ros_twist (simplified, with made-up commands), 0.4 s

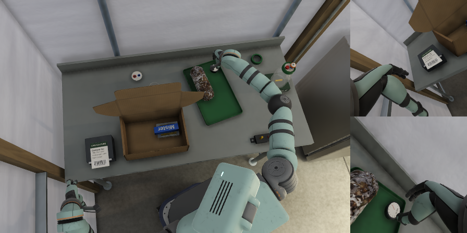R 667 -404 80, -1 0 -100, 95 -32 -1, 42, tips 12 12 104, 18 66 105, 3 67 106. L 360 413 200, 0 0 -100, -100 0 0, 81, tips 13 10 103, 18 -89 104, 3 -89 105. Base. Camera 134 170 1283, 29 -19 -94, -47 -88 4

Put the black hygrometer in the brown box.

right_twist: {linear: {x: 0.005, y: -0.008, z: -0.002}, angular: {x: 0.00, y: 0.00, z: 0.00}}
right_gripper: {position: 0.042}
right_thumb: {thumb_x: 0.000, thumb_y: 0.000, thumb_z: 0.000}
right_index: {index_x: 0.000, index_y: 0.000, index_z: 0.000}
right_middle: {middle_x: 0.000, middle_y: 0.000, middle_z: 0.000}
left_twist: {linear: {x: -0.001, y: 0.000, z: 0.000}, angular: {x: 0.00, y: 0.00, z: 0.00}}
left_gripper: {position: 0.081}
left_thumb: {thumb_x: 0.000, thumb_y: 0.000, thumb_z: 0.000}
left_index: {index_x: 0.000, index_y: 0.000, index_z: 0.000}
left_middle: {middle_x: 0.000, middle_y: 0.000, middle_z: 0.000}
cmd_vel: {linear: {x: 0.000, y: 0.000}, angular: {z: 0.000}}
